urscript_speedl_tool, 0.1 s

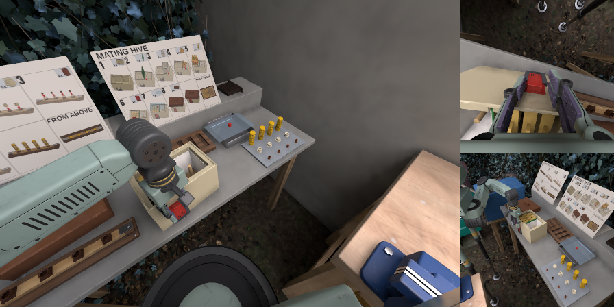R -148 443 211, 0 100 0, -61 0 -79, 42. Base. Camera 548, 0 73 69, 100 0 0

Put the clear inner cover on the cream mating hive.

speedl(in_tool([0.007, 0.001, -0.017, 0.00, 0.00, 0.00]), a=5)
rq_move(154)
set_base([0.000, 0.000, 0.00])
